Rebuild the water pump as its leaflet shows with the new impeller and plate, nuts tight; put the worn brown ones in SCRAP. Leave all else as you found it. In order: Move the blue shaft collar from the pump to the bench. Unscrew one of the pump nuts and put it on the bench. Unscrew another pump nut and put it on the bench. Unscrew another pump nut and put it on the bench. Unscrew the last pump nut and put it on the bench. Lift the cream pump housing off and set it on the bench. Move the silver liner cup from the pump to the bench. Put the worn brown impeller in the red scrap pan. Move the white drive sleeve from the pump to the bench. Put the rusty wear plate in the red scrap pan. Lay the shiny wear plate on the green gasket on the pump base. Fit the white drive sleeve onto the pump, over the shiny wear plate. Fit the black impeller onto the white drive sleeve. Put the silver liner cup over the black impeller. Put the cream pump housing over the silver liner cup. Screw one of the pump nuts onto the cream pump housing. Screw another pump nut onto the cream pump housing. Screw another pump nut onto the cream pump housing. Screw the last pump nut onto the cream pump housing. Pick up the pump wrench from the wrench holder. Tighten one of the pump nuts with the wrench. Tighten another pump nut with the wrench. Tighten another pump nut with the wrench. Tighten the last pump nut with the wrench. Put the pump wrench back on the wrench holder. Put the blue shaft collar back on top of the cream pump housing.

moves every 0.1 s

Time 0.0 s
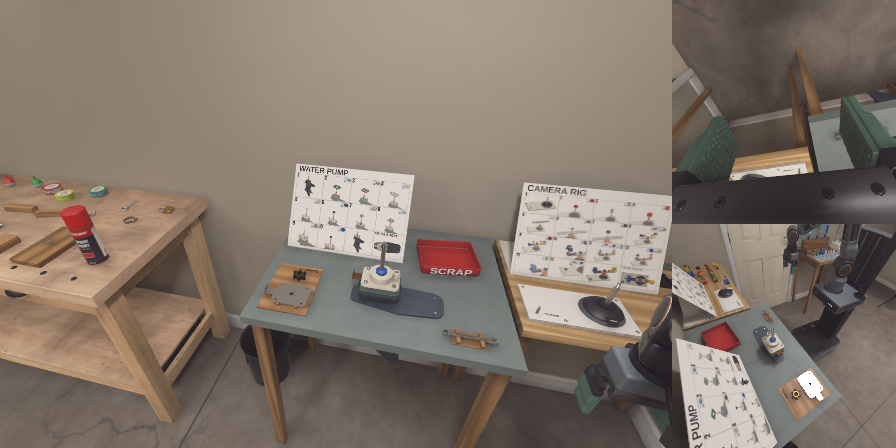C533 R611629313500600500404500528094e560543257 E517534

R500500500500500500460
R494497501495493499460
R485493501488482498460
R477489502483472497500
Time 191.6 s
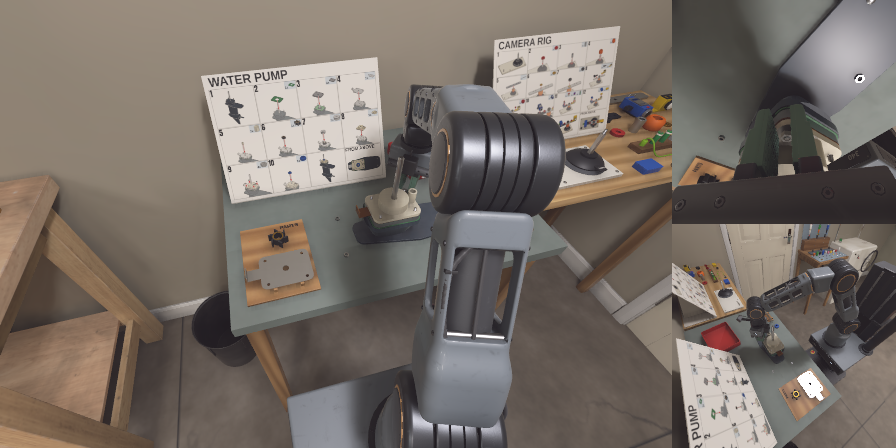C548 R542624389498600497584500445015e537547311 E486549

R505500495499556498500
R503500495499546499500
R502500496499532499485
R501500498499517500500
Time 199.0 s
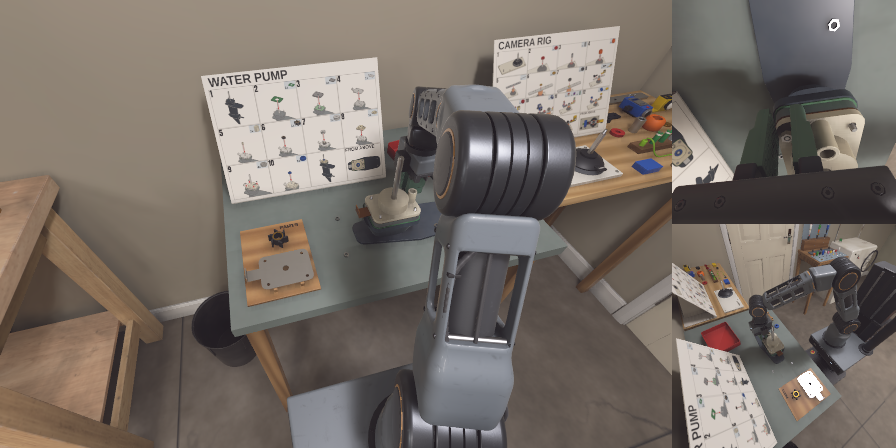C548 R544624387498600498528498404011e538546309 E486549

hold
R499500501500500500500
hold
R499500501500496500500
R498500503501476501500
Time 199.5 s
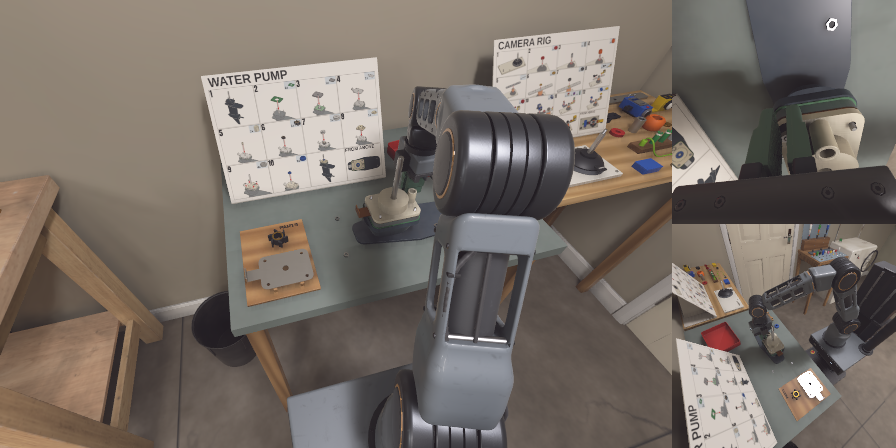C548 R544624387498600497529498404009e537546309 E486549

R497500505501454502500
R495500506501443502500
R494500505502443502500
R495500503502454502500
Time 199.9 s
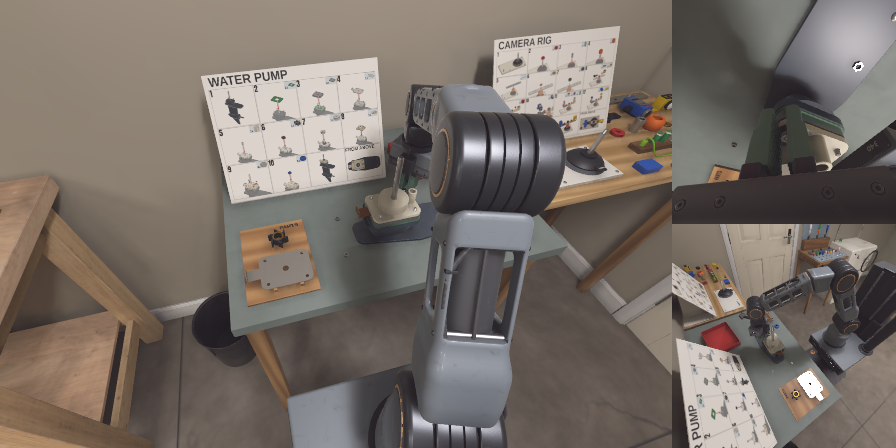C548 R542624389498600497585500448009e537547311 E486549

R496500501501468501510
R498500500501483501506
hold
R500500500
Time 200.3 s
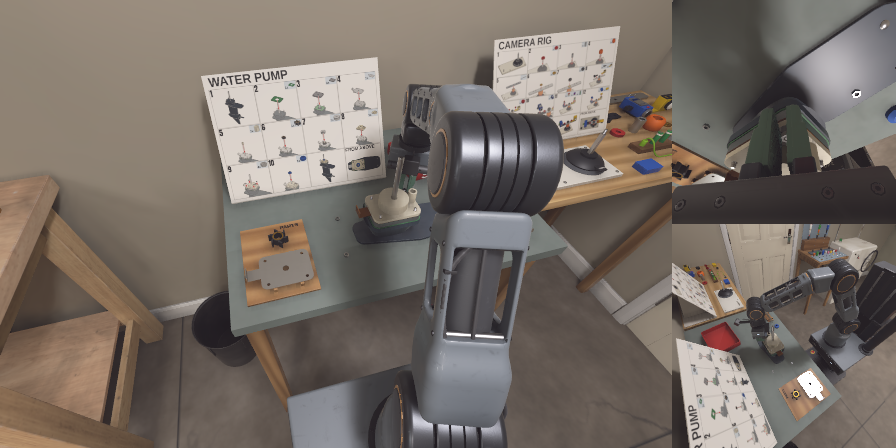C548 R541624389498600498597502476009e537547311 E486549

hold
hold
R500500500500504500500
R503500498499524499500
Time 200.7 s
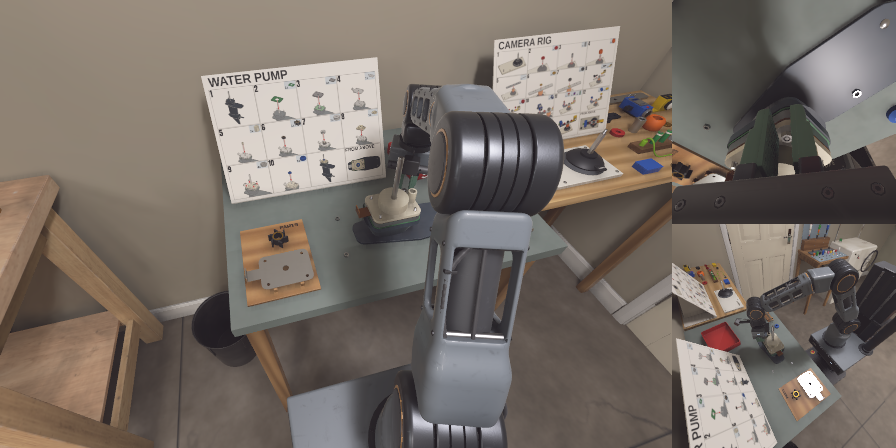C548 R541624389498600498597502474015e537547311 E486549

R505500497498545499500
R506500496499557499500
R505500495499557498500
R503499495499546498500
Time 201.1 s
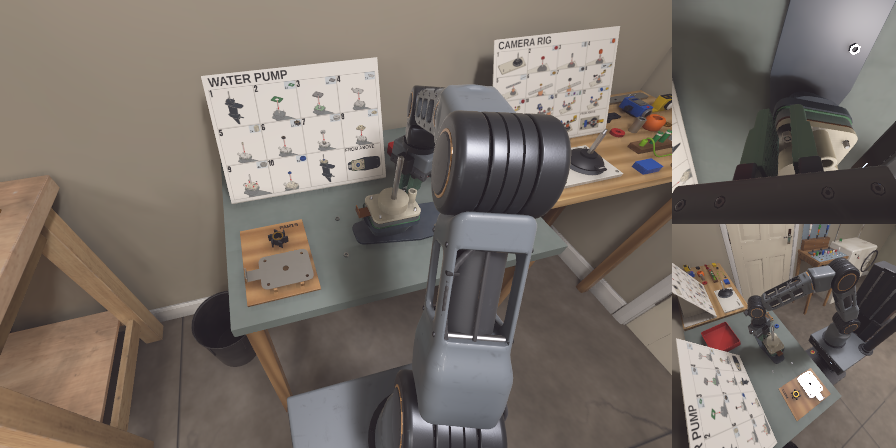C548 R543624388498600498555499416015e537547310 E486549

R502500497499532499485
R501500498499517500500
hold
R500500500500501500500
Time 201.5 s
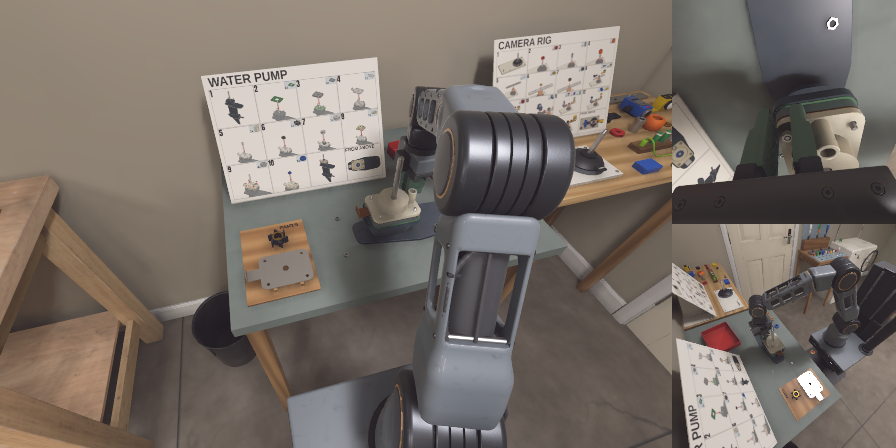C548 R544624387498600497527498404015e538546309 E486549

hold
hold
hold
hold
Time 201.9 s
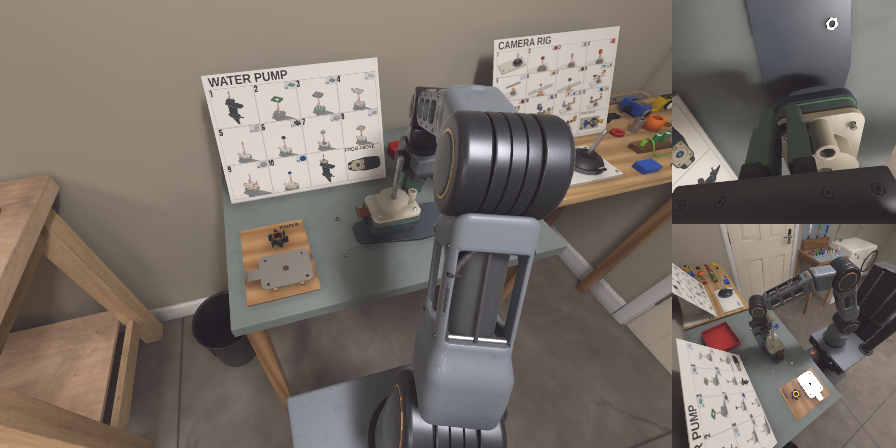C548 R544624387498600497527498404009e538546309 E486549

R500500501500496500500
R498500503501476501500
R497500506501455501500
R495500506501443501500
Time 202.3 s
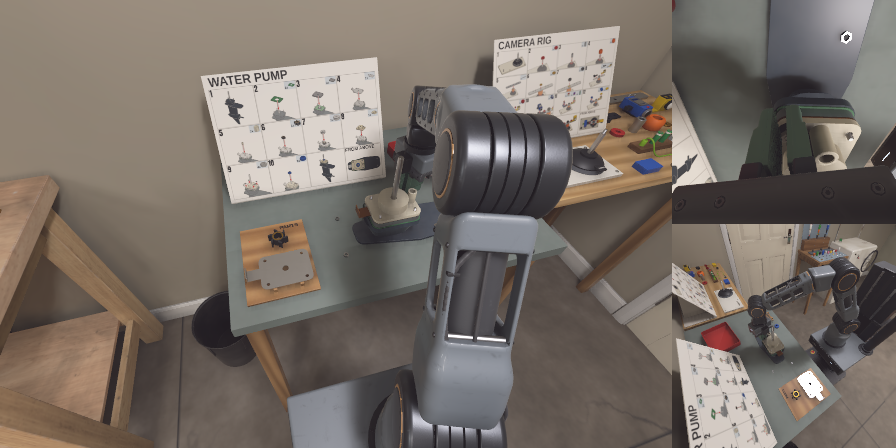C548 R543624388498600497557499418009e537547310 E486549

R494500505502444502500
R495500503502454502500
R496500502501468501510
R498500501500483501506
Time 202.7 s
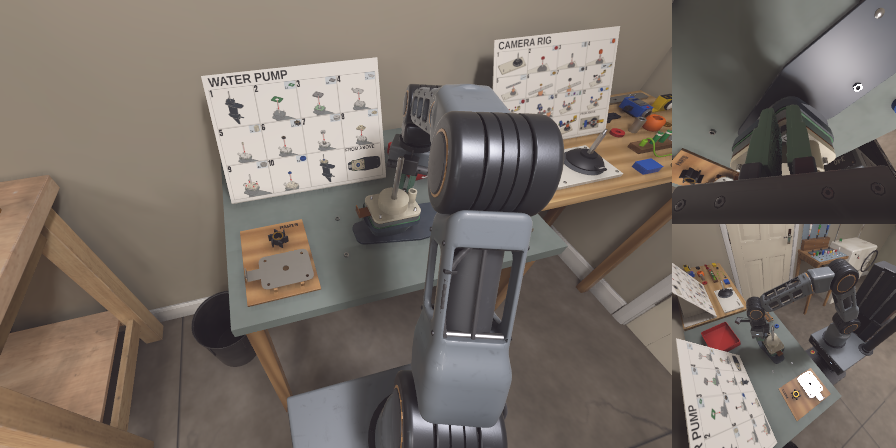C548 R541624389498600497596501471009e537547311 E486549

hold
hold
R501500500501504500500
R503500498500524499500
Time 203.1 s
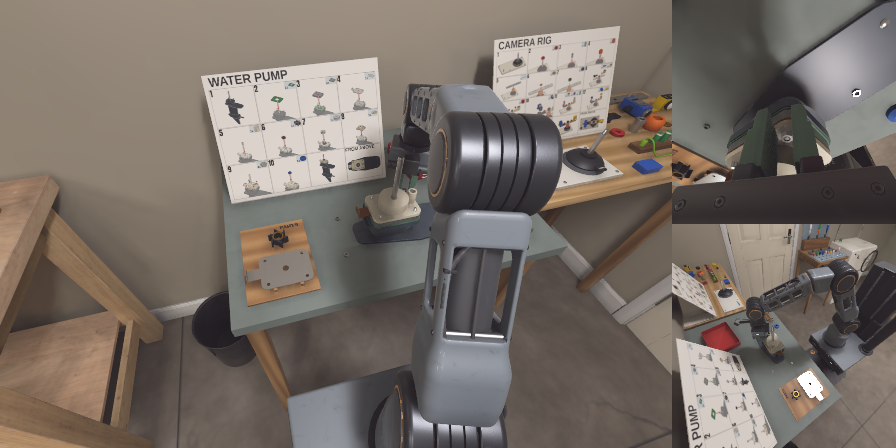C548 R541624389498600497597502474015e537547311 E486549

R505500497499546499500
R505500496498557499500
R505500495499556498500
R504500495499546498500
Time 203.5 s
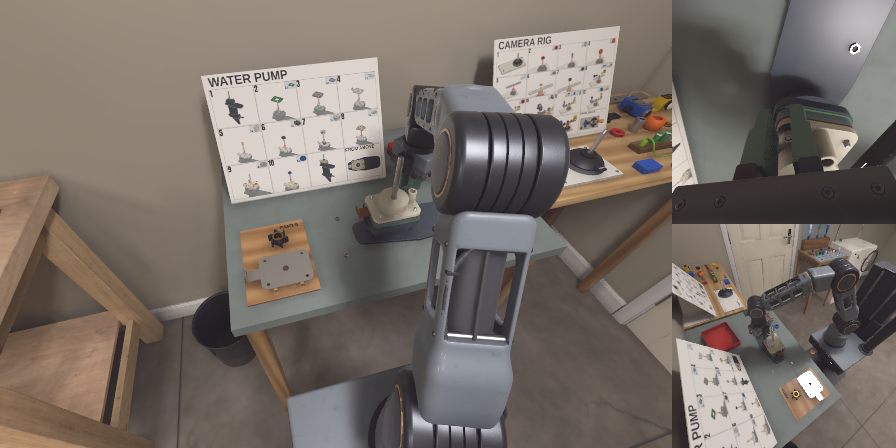C548 R543624388498600497555499416015e537547310 E486549

R502499496499532499485
R501500498499517500500
hold
R500500500
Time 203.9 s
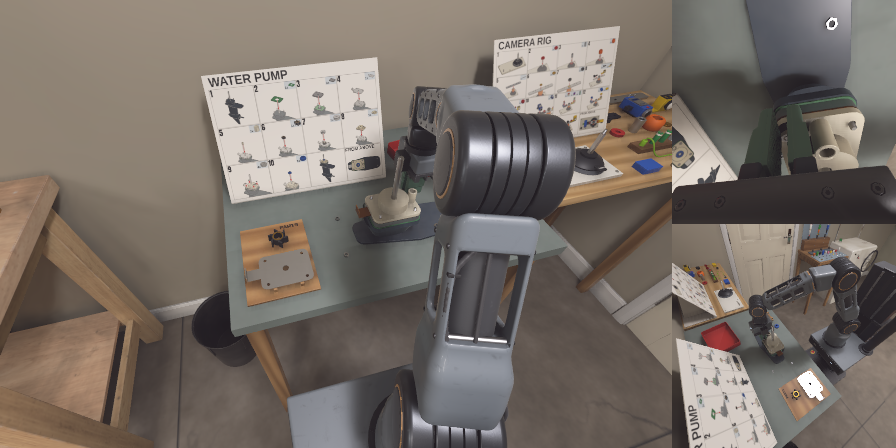C548 R544624387498600497527498404009e538546309 E486549

hold
hold
R500500501500496500500
R498500503501476501500
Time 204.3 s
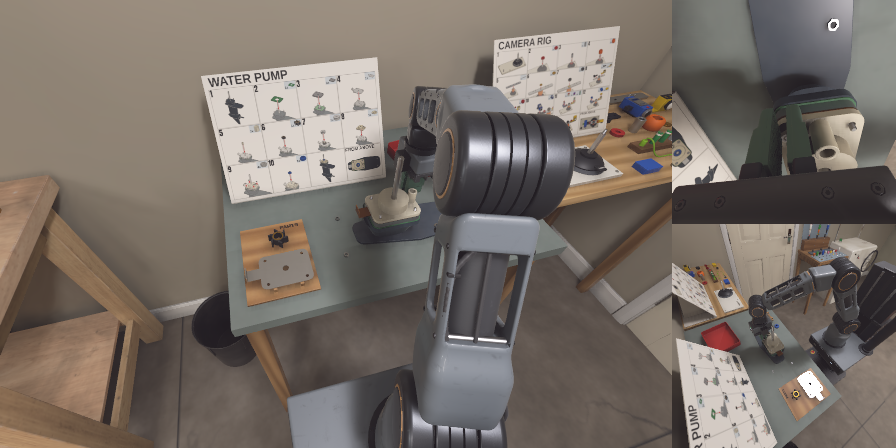C548 R544624387498600497533498406009e538546309 E486549

R497500505501455501500
R495500506502444502500
R495500505502444502500
R495500503501454502500
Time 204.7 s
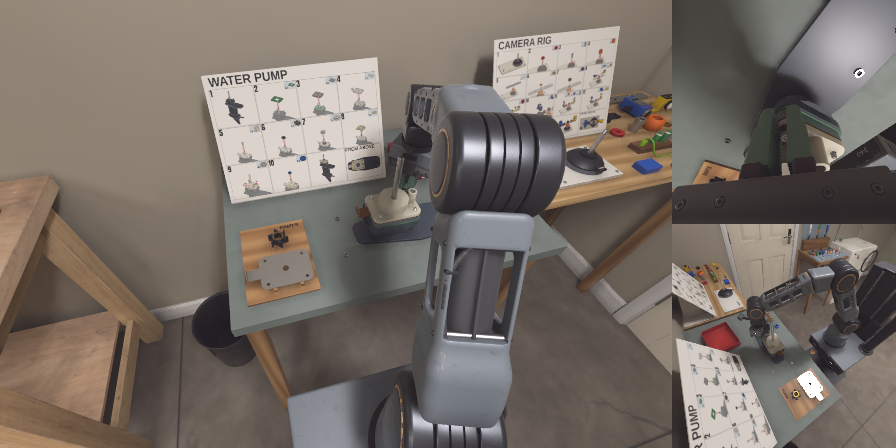C548 R542624389498600497589501455009e537547311 E486549

R496500502501468501510
R498500501501483501506
hold
hold
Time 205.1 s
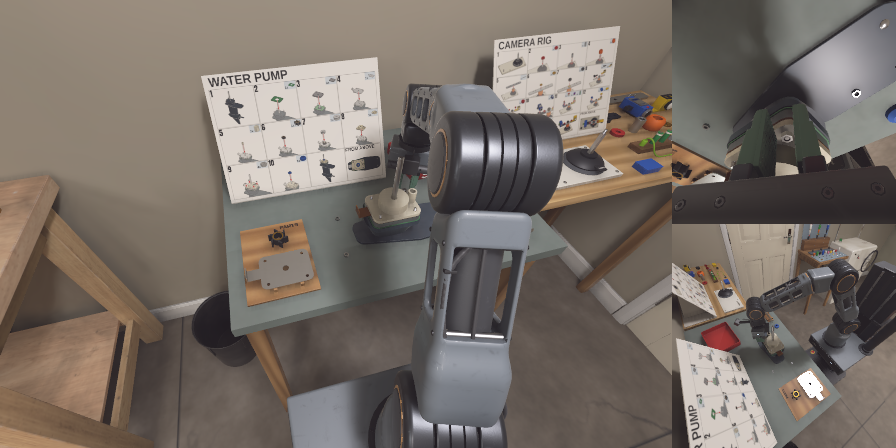C548 R541624389498600497597502476018e537547311 E486549

R501500500500504500500
R503500498499524499500
R505500497499546499500
R505500496499557499500
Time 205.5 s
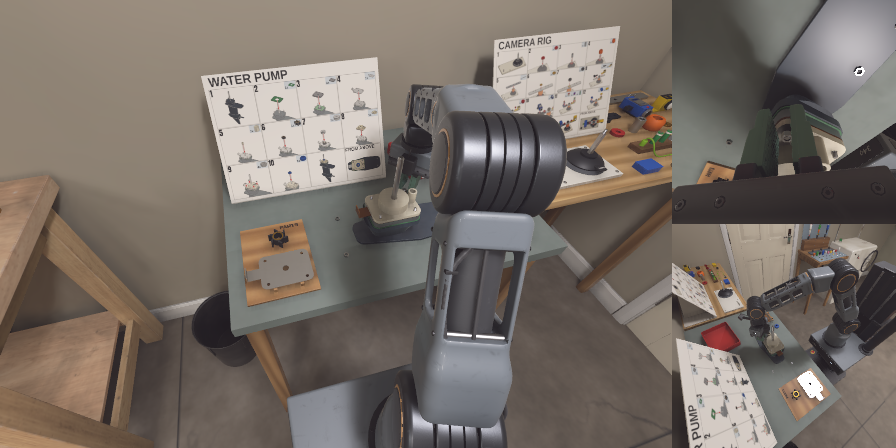C548 R542624388498600497578500437015e537547311 E486549

R505500495499556498500
R504500495499546498500
R502499497499532499485
R501500498499517500500
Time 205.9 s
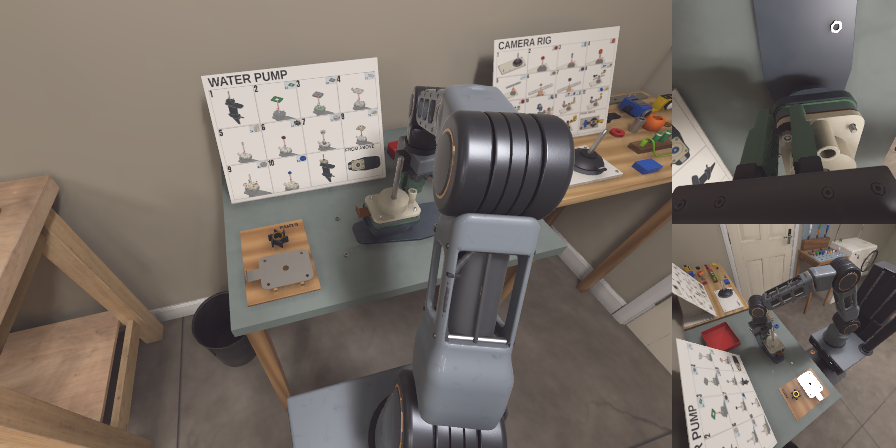C548 R544624387498600497529498404015e537546309 E486549

hold
R500500500500501500500
hold
hold
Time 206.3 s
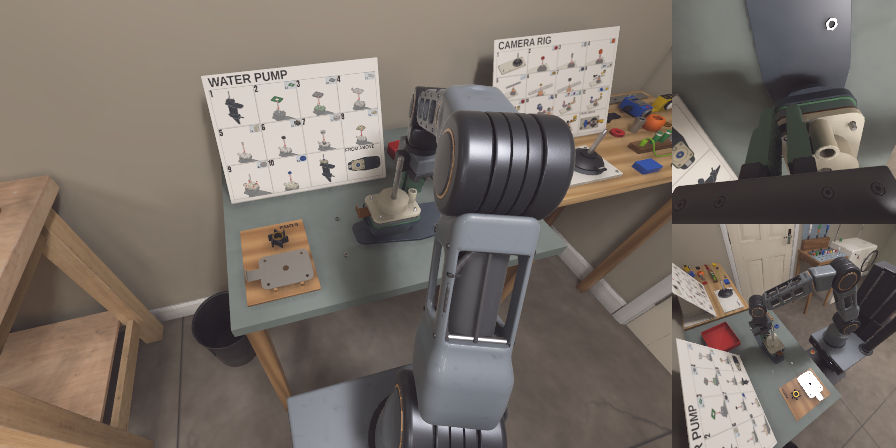C548 R544624387498600497527498404009e538546309 E486549

R499500501500496500500
R498500503501476501500
R497500505501454501500
R495500506501443502500
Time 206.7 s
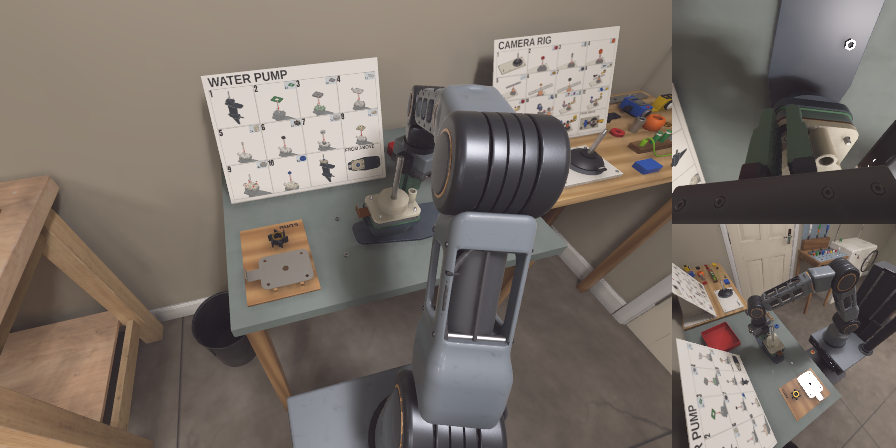C548 R543624388498600497565499424009e537547310 E486549

R494500505502444502500
R495500503502455502500
R496500502501468501500
R498500501500483501500
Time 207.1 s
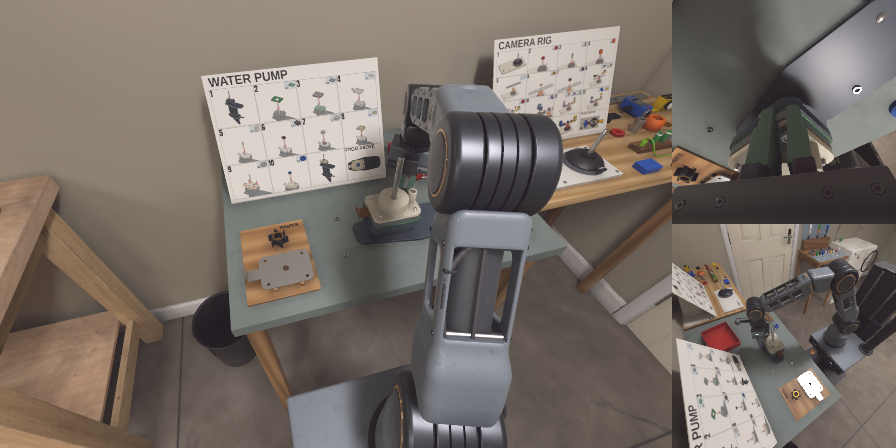C548 R541624389498600497596501473009e537548311 E486549

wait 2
R500500500500500500500
R500500500500500500510
R500500500500500500506
hold
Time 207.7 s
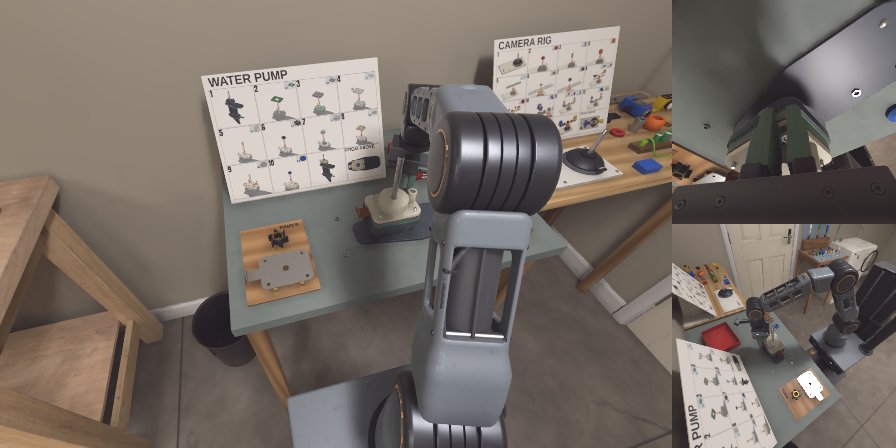C548 R541624389498600497597501475009e537548311 E486549

hold
hold
hold
R501500500500504500500
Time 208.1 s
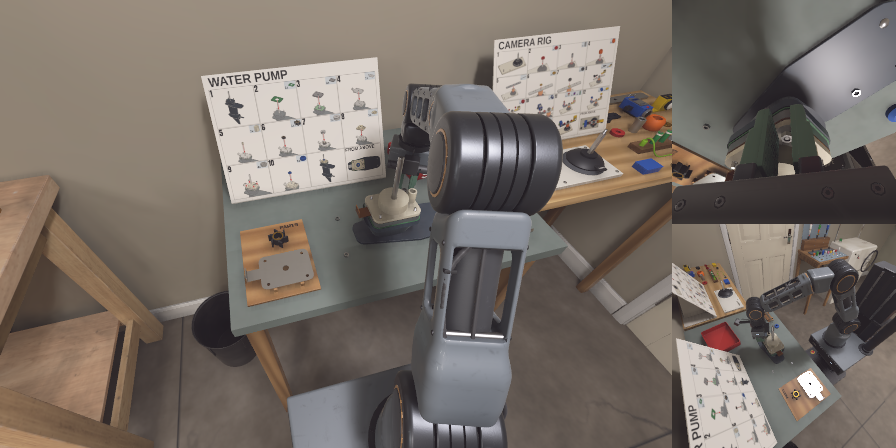C548 R541624389498600497597501475015e537548311 E486549

R503500498500523499500
R505500497499545499500
R505499496499557499500
R505499495499557499500
